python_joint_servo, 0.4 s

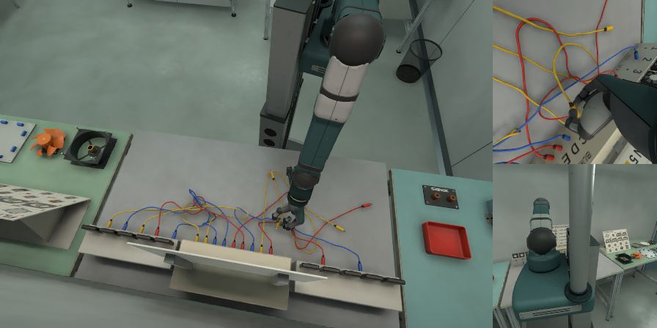R joints 85 63 101 -14 -100, 74 -561 75, -55 -54 -64, 80 -10 -59, 1, tips 17 35 106, 19 56 108, 7 45 63. Torso joints 867. Base. Camera 68 -780 943, -19 40 -90, 92 39 -1
arm.servo_j([1.482, 1.091, 1.770, -0.236, -1.753])
arm.gripper.move(0.001)
arm.move_thumb(0.017, 0.035, 0.106)
arm.move_index(0.019, 0.056, 0.108)
arm.move_middle(0.007, 0.045, 0.063)
torso.move(0.867)
base.move(0.000, 0.000, 0.000)

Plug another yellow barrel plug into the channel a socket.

arm.servo_j([1.434, 1.209, 1.473, 0.083, -1.997])
arm.gripper.move(0.000)
arm.move_thumb(0.020, 0.049, 0.098)
arm.move_index(0.021, 0.043, 0.100)
